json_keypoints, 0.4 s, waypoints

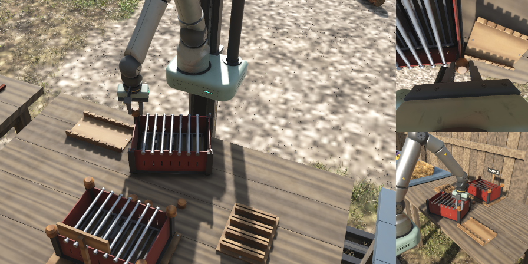R 445 -68 142, -11 -5 -99, 38 -92 0, 32. Base. Camera 1508 586 1189, -69 -26 -68, -38 93 3
{"arm": {"points": [458.1, -62.5, 260.9, 435.1, -44.3, 141.7, 454.9, -92.1, 141.8]}, "base": [0.0, 0.0, 0.000]}

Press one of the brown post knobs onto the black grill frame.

{"arm": {"points": [458.5, -62.4, 254.0, 437.4, -49.2, 134.8, 453.1, -87.0, 134.9]}, "base": [0.0, 0.2, 0.000]}
